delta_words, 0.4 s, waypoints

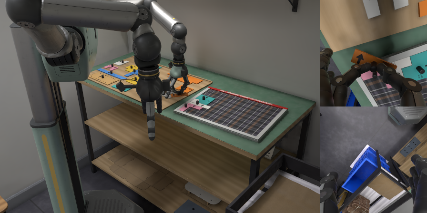R -51 534 891, 0 100 0, -1 0 100, 126, tips 0 -75 145, 23 74 147, 0 74 147, -23 74 147. L 60 786 1599, -1 100 0, 91 1 41, 7, tips 0 14 144, 23 -78 145, 0 -11 146, -23 -81 144. Base. Camera 873, -2 48 88, 100 5 0

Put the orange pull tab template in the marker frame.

R down 1 near 1 tipaway 0 L right 43 down 1 near 82 cw 30 tipright 1 close 7t500479489i500500500m500531481r500500500 B500500500
